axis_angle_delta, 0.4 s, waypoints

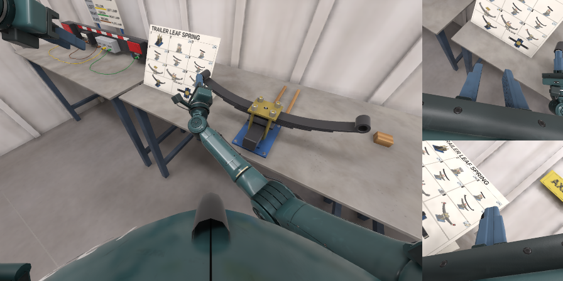R 683 44 192, 95 3 32, -27 -42 87, 0. L 542 335 351, 74 -14 -65, -18 -98 0, 32. Base. Head 0 48. Camera 107 0 485, 67 0 -74, 0 -100 0

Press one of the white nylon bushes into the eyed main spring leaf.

right position: -2.0 1.3 -0.1; rotation: 0.31 0.71 -0.63 0.4; gripper: 0.0
left position: 0.1 0.0 -0.1; rotation: 0.31 0.95 -0.03 0.1
base: 0.0 0.0 0.0
head: 0.0 -0.1
